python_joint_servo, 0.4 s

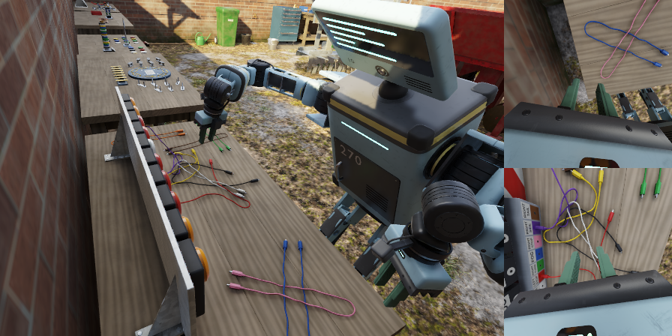R joints 121 71 -94 112 -101 94 -66, 469 -424 179, 12 -21 -97, -96 -27 -6, 32. L joints 134 73 -96 129 -81 92 -150, 388 321 228, 8 -3 -100, -43 -90 -1, 32. Torso joints 426. Base. Camera 786 432 686, -44 -70 -57, -88 47 9
right.servo_j([2.107, 1.245, -1.634, 1.955, -1.762, 1.641, -1.145])
right.gripper.move(0.032)
left.servo_j([2.334, 1.282, -1.680, 2.249, -1.412, 1.608, -2.616])
left.gripper.move(0.032)
torso.move(0.426)
base.move(0.000, 0.000, 0.000)

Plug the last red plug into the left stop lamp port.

right.servo_j([2.070, 1.314, -1.639, 1.902, -1.764, 1.763, -0.829])
